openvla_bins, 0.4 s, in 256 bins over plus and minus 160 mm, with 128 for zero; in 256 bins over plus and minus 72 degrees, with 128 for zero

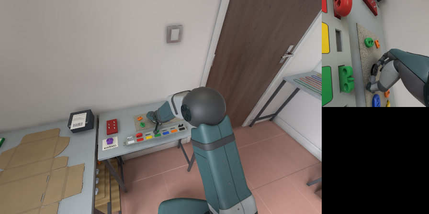R -35 93 884, 26 42 87, -78 -44 44, 21, tips 16 21 106, 17 71 107, 6 44 69. Base. Head 7 44. Camera 683, 0 -72 -69

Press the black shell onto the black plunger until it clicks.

124 131 128 107 139 179 42 128 129 127 128 127 128 128 128 127 128 128 128 128 128
